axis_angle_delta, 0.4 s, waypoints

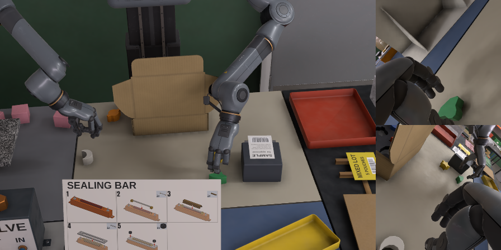R 465 -226 145, 0 0 -100, 7 100 0, 28, tips 17 24 124, 25 69 125, 6 69 125, -13 40 67. L 569 176 72, -1 0 -100, -91 41 1, 46, tips 17 -14 124, 26 -77 125, 6 -77 125, -13 -40 67. Base. Camera 1887 3 1256, -79 5 -61, 8 100 -2

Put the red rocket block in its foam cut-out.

right position: 0.0 0.0 0.0; gripper: 2.8; thumb: 0.0 0.0 0.0; index: 0.0 0.1 0.0; middle: 0.0 0.0 0.0; ring: 0.0 0.0 -0.1
left position: 0.3 -0.2 -4.0; gripper: 4.7; thumb: 0.0 0.0 0.0; index: 0.0 -0.2 0.0; middle: 0.0 -0.2 0.0; ring: 0.0 0.0 0.0
base: 0.0 0.0 0.0
